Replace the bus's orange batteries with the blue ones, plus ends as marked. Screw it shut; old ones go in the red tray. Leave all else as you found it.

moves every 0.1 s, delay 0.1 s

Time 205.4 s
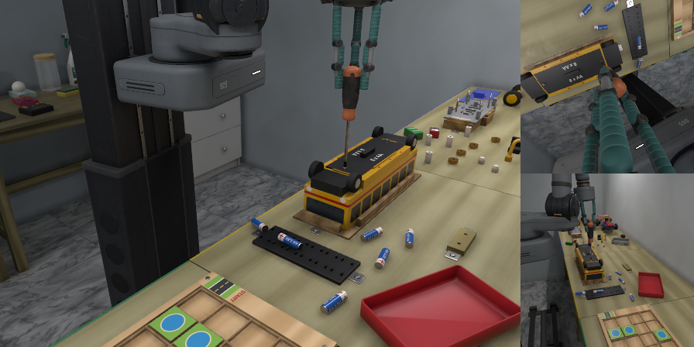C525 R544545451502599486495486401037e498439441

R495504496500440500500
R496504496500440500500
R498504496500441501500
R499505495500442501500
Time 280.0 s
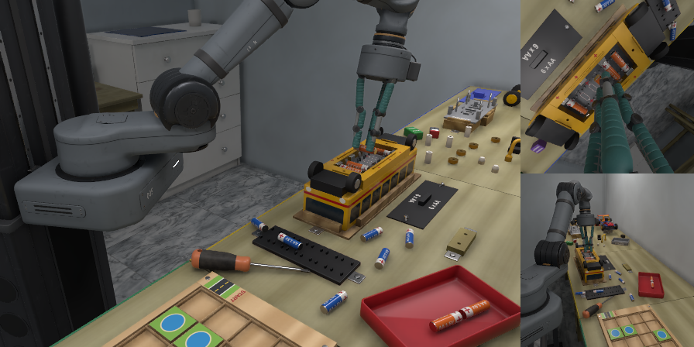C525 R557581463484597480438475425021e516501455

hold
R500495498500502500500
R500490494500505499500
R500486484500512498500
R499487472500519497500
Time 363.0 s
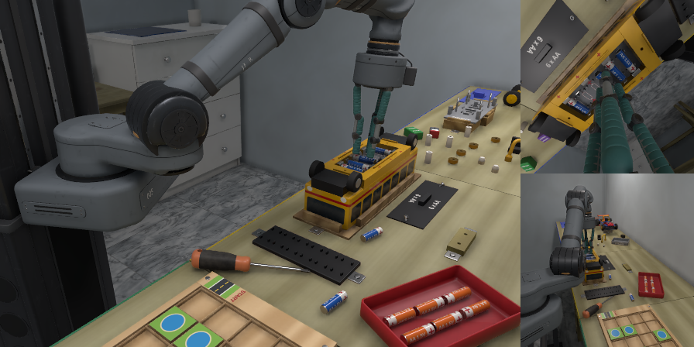C525 R558584464494599492437490423020e514508441

R499499500507500495500
R499503501504500497500
R500506501
R500507500
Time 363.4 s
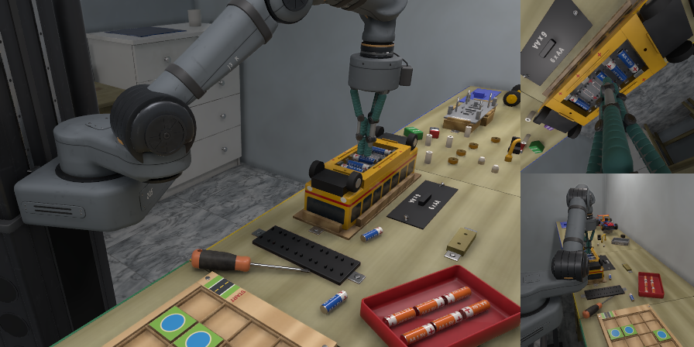C525 R558585464500600500436501423002e508506434

R500506500
R500505500
R500505500
R500506500
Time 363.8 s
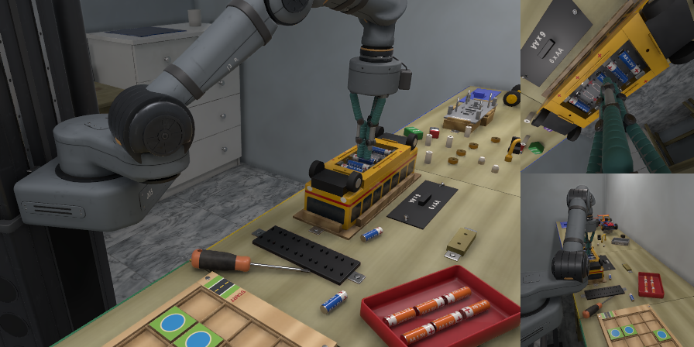C525 R558587464500600501436501423002e508506434

R500506500
R500507500
R500506500
R500506499
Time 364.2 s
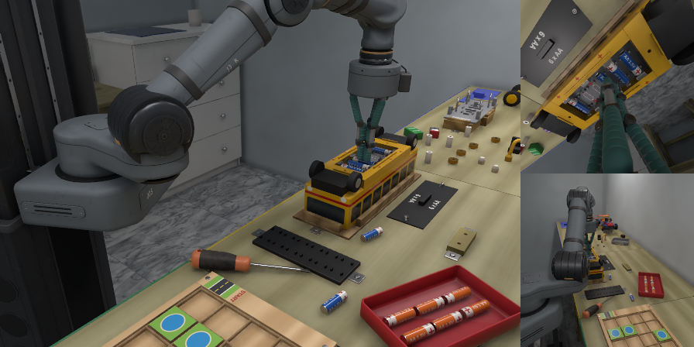C525 R558588465501600501436501423002e508507434

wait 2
R500502500
R500497499
R500487497499502501500
R500477492500505500530
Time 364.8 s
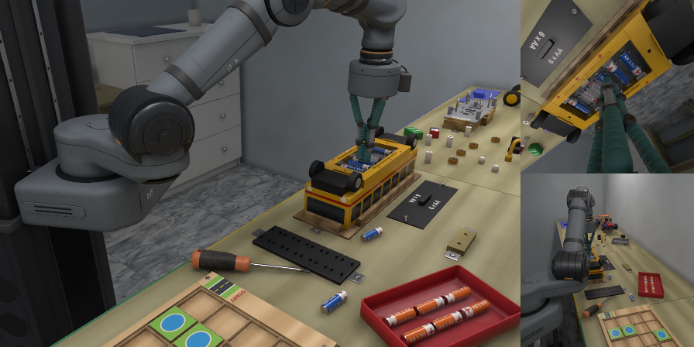C525 R558587464500600500436500423002e508506434

R499474481500511500500
R499477468499517500500
R499485455499523500500
R498495446500526501500
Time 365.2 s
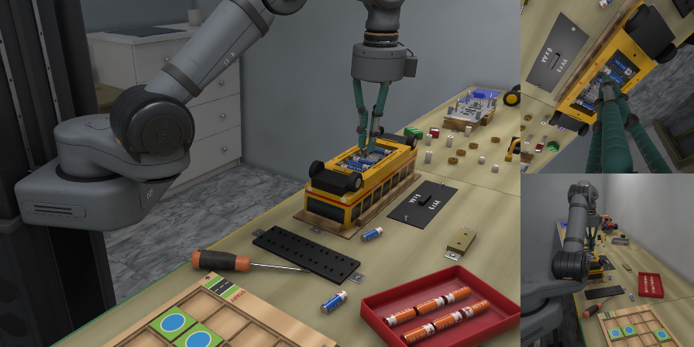C525 R558576454501600500422501437019e505500425

R497504442500527501500e490499463
R498511443500527500500
R498520453500524500500
R498529465500519500500
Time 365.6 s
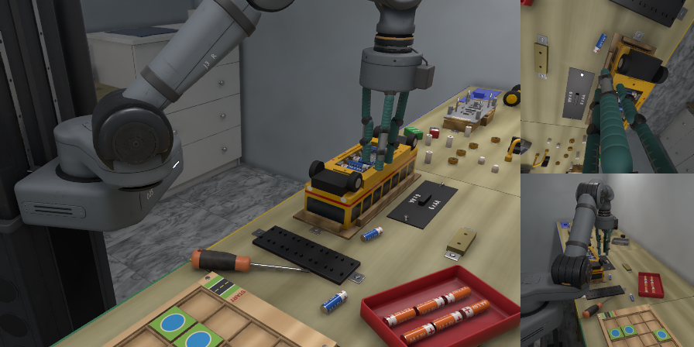C525 R557579430500600500404501472032e501500411

R499534480499512500500
R500533490499506500500
R500525497500502500500
R500516499500501500500
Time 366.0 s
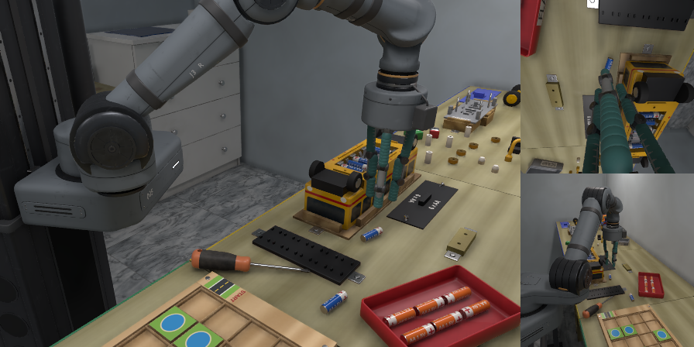C525 R556591422500600500401500488032e502504408

R499508500
hold
hold
hold
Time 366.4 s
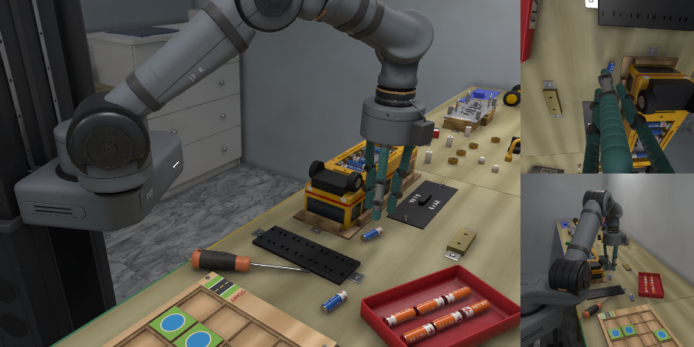C525 R556596422500600500401500489032e502505408

hold
hold
R501506500
R501514500
R500523501
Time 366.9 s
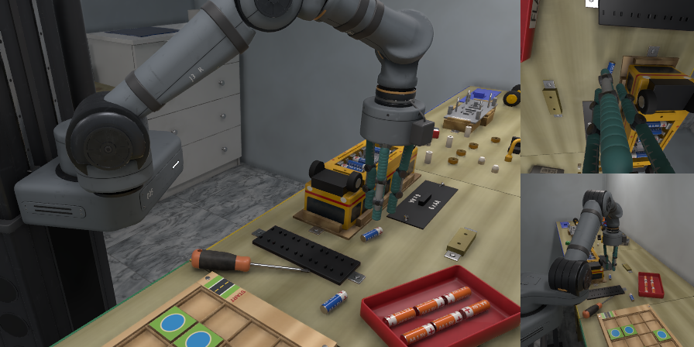C525 R556597422500600500401500488032e502506408

R500527501
R500523500
R500516500
R499510500
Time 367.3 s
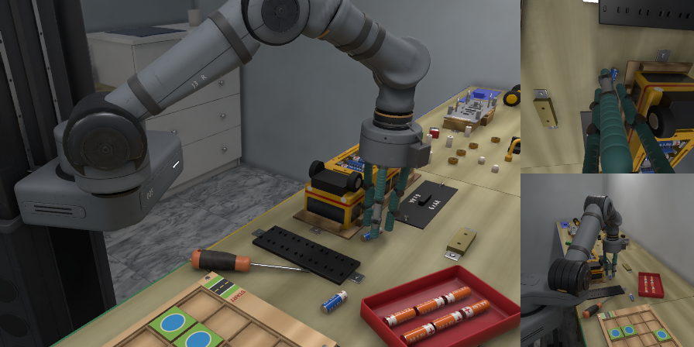C525 R557607422500600500401500488032e505510408

R499505500
R500502500
hold
hold
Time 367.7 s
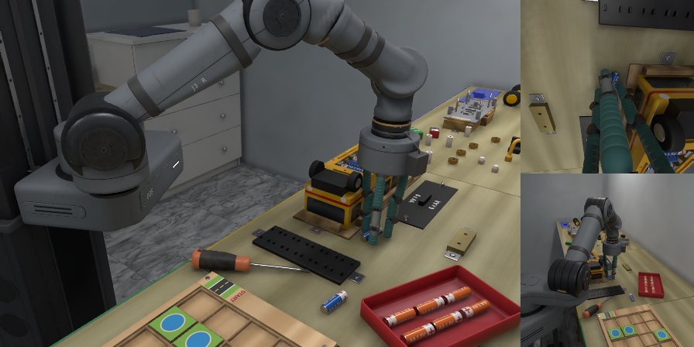C525 R556610422500600500401500488032e505512408

R500500500500499500468
hold
R500500500500500500500
hold
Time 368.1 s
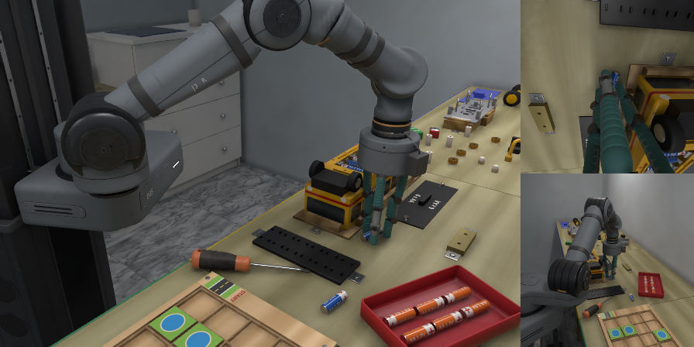C525 R556610422500600500401500488024e505512408

hold
hold
hold
hold
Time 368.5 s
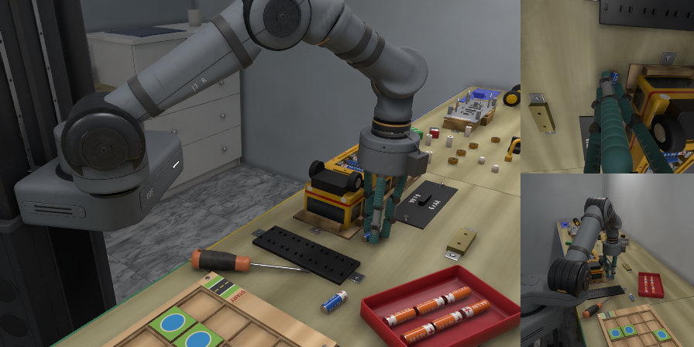C525 R556610422500600500401500488022e505512408

R500499500
R500495500
R500490500
R500487500
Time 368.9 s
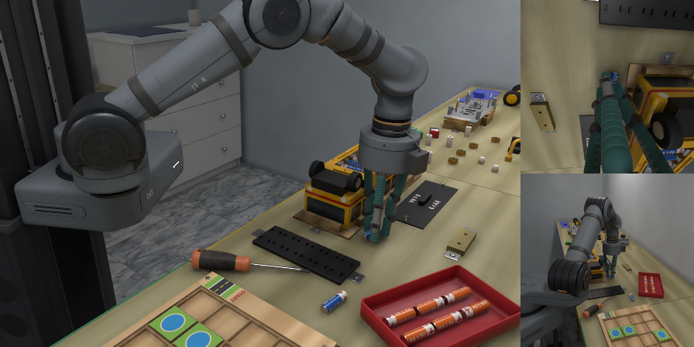C525 R556608422500600500401500488022e505511408

R500488500
R500493500
hold
hold
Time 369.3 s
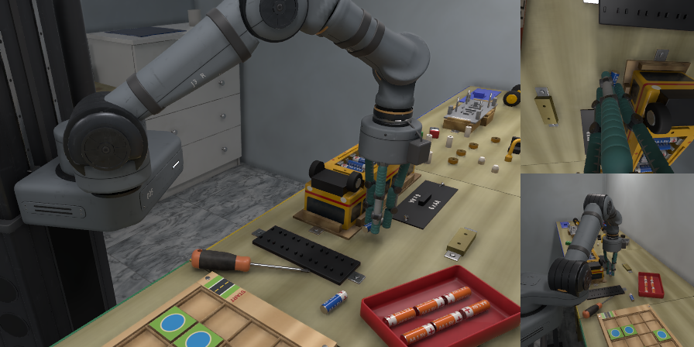C525 R556604422500600500401500488022e504509408

R500500500
R500499500
R500493500
R500485501
R501472503499503500500
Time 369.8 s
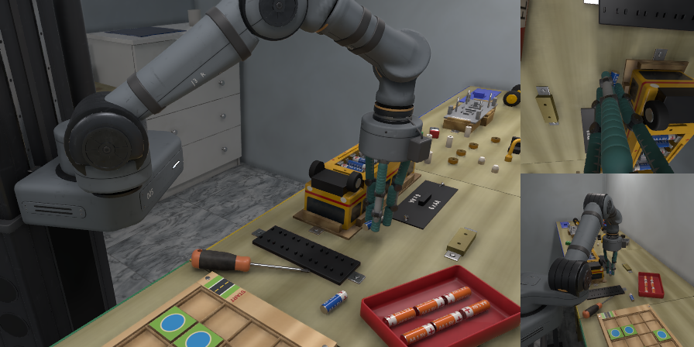C525 R556601423500600500401500488022e503507408

R501461506498507501500
R502454515497514502500e503489513
R504454525495521503500
R506461538493529504500
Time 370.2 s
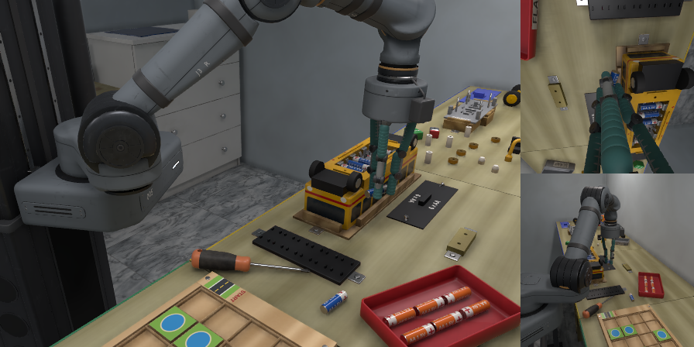C525 R557583428498600497400498508022e504502413

R507470549492535503500
R507481556491539502500
R507489558490541500500
R507498555490542499500
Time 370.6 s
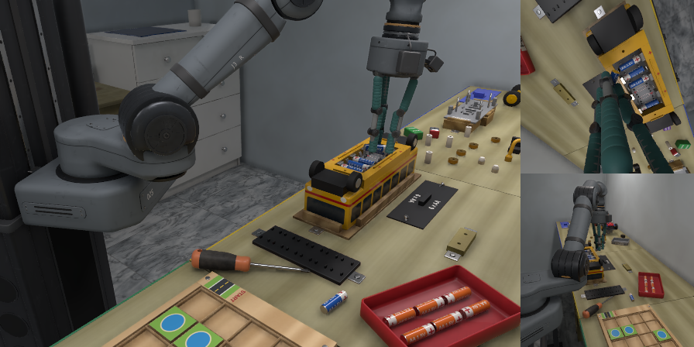C525 R560573450490599489420499559022e515506434

R506505550491541498500
R505512538493535498500
R503516525495525498500
R502515512498515498500
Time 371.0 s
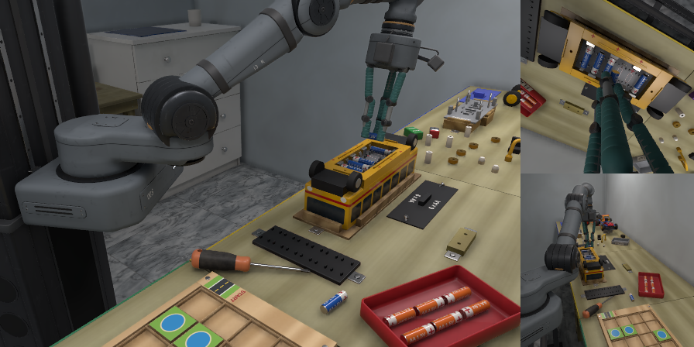C525 R562576466486598484456508589022e521512449

R501512505500507498500
R500506501
R500502500500500500500
hold
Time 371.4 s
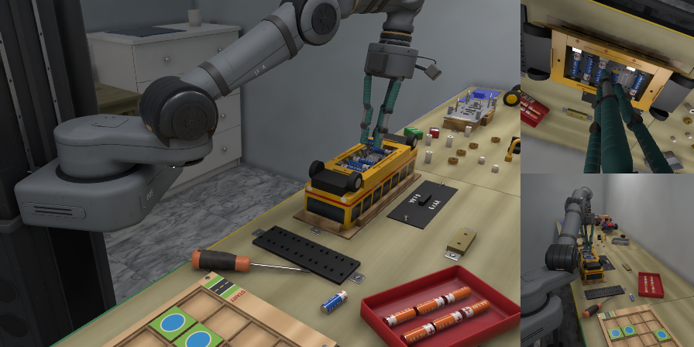C525 R562580468486598485465509593022e522516451

hold
R500503500
R500506500500499500500
R500510500
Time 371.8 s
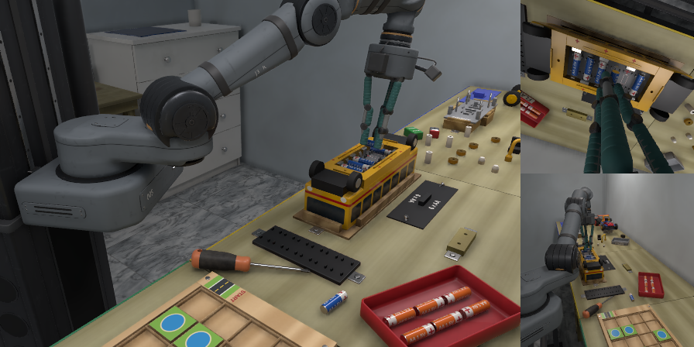C525 R563581468486598485465509593022e522517451

R500512499e502510497
R500511500
R500509500
R500508500
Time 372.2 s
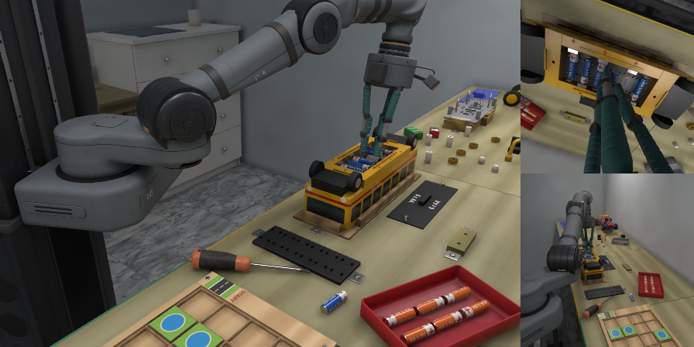C525 R563586468486598484464509593022e523520451

R500507500
R500506500
R500505500500500500510
R500504500500500500506
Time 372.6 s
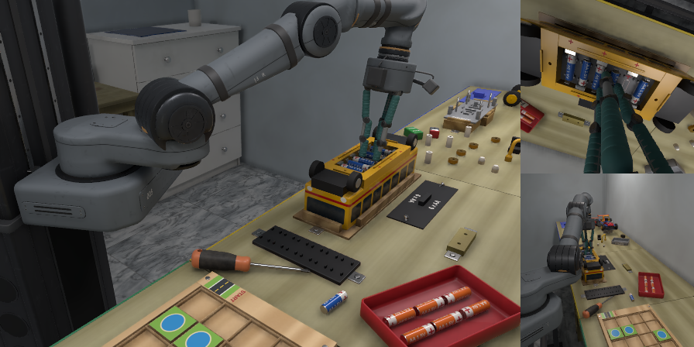C525 R563588468486598485464509593024e523522450

hold
hold
hold
hold
R501498500
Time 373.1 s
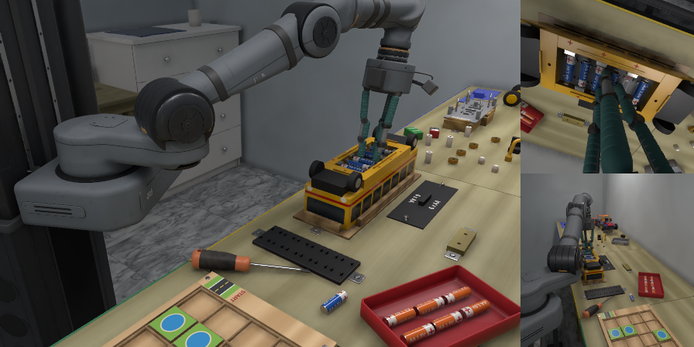C525 R562588469486598484464510593028e523522450

R502494501
R502490501502500498500
R502489502505499496472
R500492501508499493500
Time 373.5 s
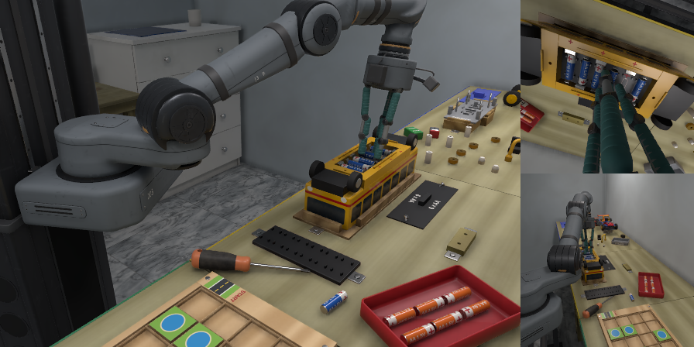C525 R563585469488599488464507593028e522520448

R499497501509500491500
R498498501508500492500
R498499502507500495500
R499503502
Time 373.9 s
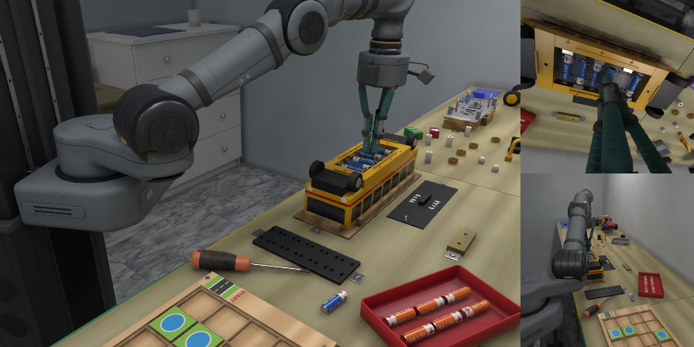C525 R562584470499600499464501593002e514519439

R500506500
R501507500500500500500
R501506500
R500505500
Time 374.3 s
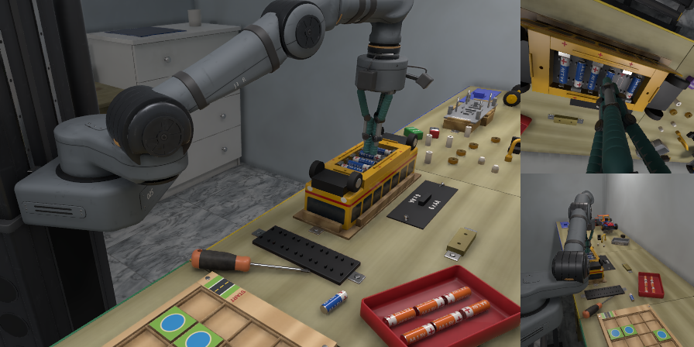C525 R563586470500600500464500593002e514520438

R500506500
R500507500
R500506500
R499506499
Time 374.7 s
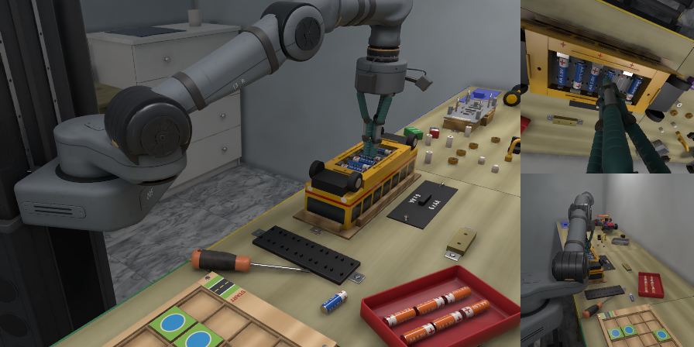C525 R563588470500600500464500593002e514521438

R499506499
hold
hold
R500503500
R500498499
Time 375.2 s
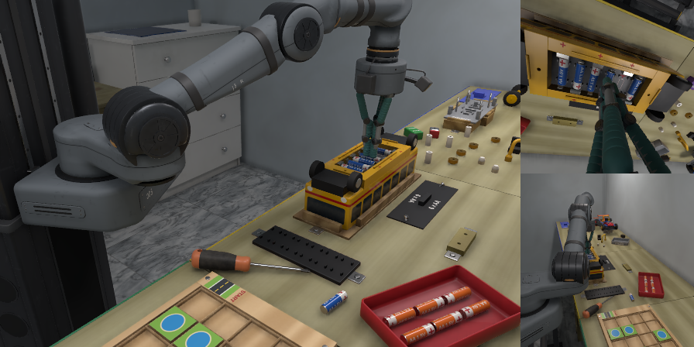C525 R563588470501600500464500593002e514521438

R498488496
R497477491500498500530
R493474480500496500500
R489478468499495500500
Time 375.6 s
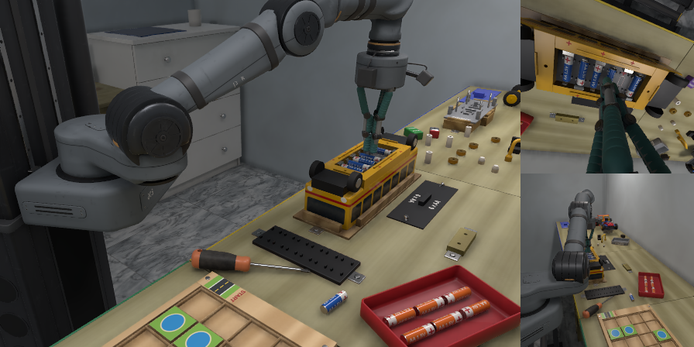C525 R562583468500600500463500593004e513518437

R484486455499494501500
R481493446499492501500
R479498442500492501500e472488458
R479501441500493501500
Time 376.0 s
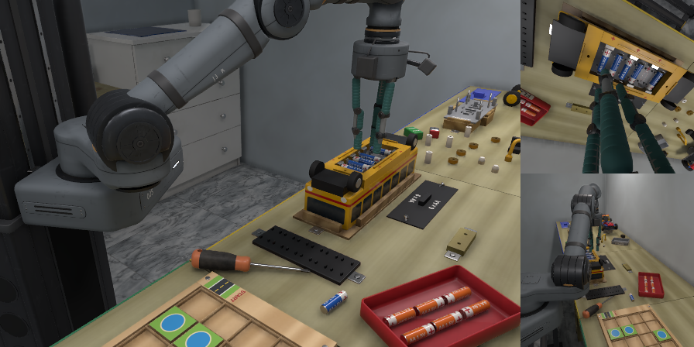C525 R556576450500600499454501589032e504510424

R479503441500494501500
R479504441500494501500
R479506441500495501500
R479508442500495501500
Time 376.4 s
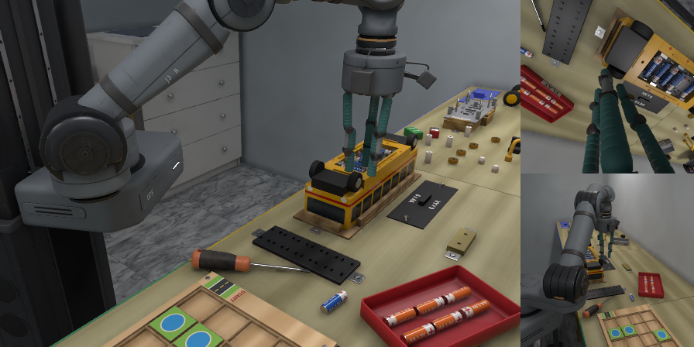C525 R546577425500600499446501584032e491505407

R480510443500494501500e475496471
R480512443500494501500e478500473
R480517444500495500500
R481522448500495500500
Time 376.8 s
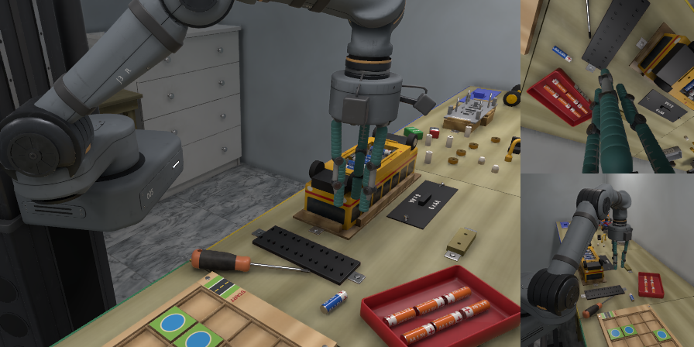C525 R538581400500600499439500579032e480503394

R484525456501495500500
R488525466501496500500
R493521478500497500500
R496515488
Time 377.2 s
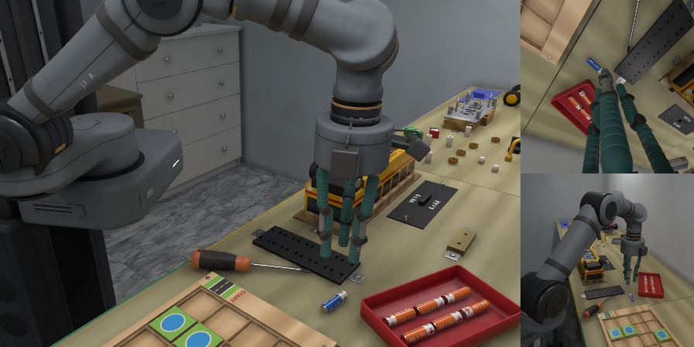C525 R531592381500600500433500574032e474504385

R498508495
hold
hold
hold
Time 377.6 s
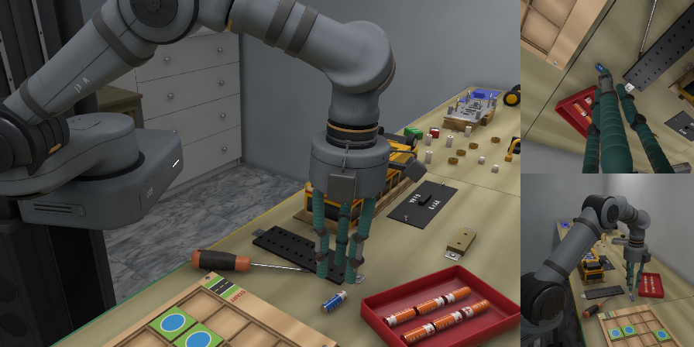C525 R529596377500600500432500573032e474506384

R499507500
R498514500500499500500e503500499
R497522500e504503499
R498526500e503508500
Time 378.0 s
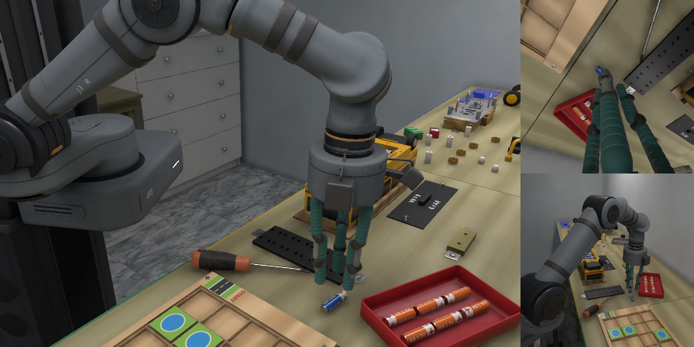C525 R529600378500600500431500573032e474506383

R498523500e503507500
R499516500e505502499
R500510500e504500499
R500506500e500502500
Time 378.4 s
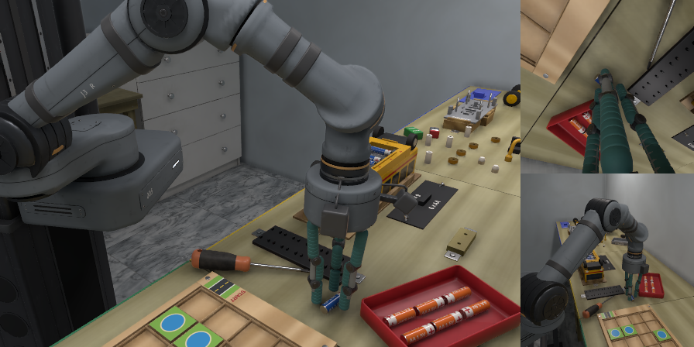C525 R528609378500600500431500573032e477509383

hold
hold
R501500500
R501500500500500500468
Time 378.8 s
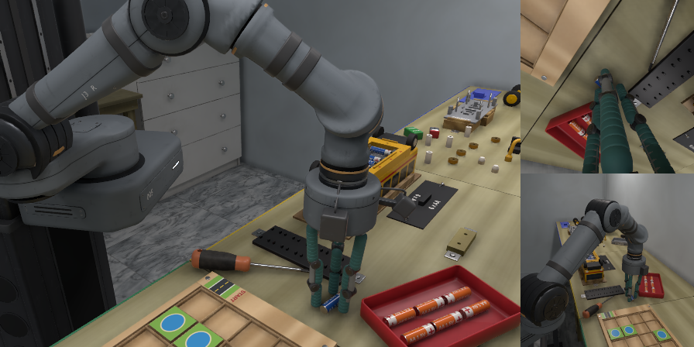C525 R528610377500600500431500573032e477509383

hold
R500500500
hold
hold
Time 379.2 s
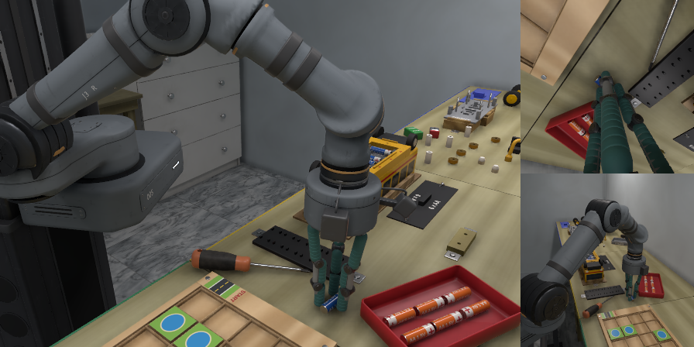C525 R528610377500600500431500573024e477509383

hold
hold
hold
R500499500
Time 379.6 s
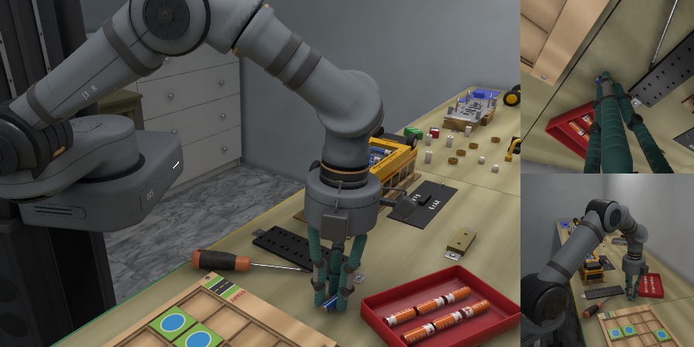C525 R528610378500600500431500573022e477509383

R500495500
R500490500
R500487500
R500488500
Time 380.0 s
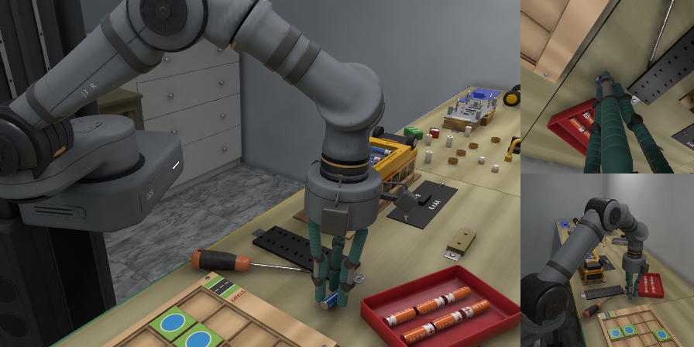C525 R528607377500600500431500573022e476508383

R500492500
hold
hold
hold
R501493501500499500500
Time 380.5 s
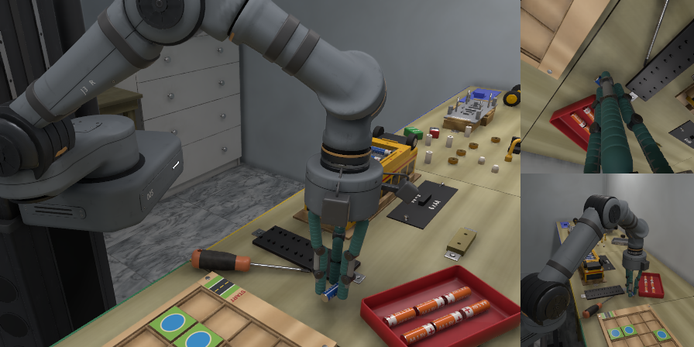C525 R528604377500600500431500573022e476506383

R501485503500497500500
R504473508500492500500
R507465516500487500500
R512461529499481501500
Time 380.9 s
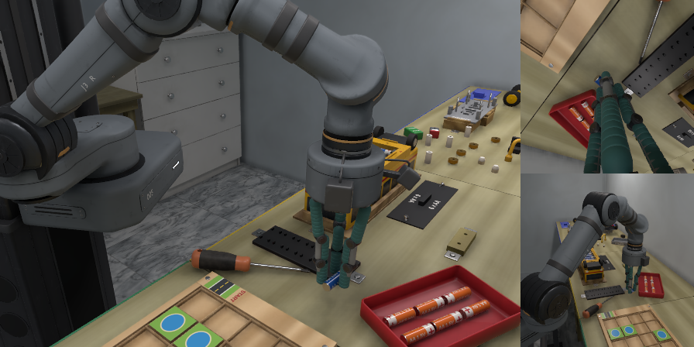C525 R529598379500600500427500569022e475503384

R515463540499476501500
R519469550499473501500
R521476555500473501500
R523482559500473501500
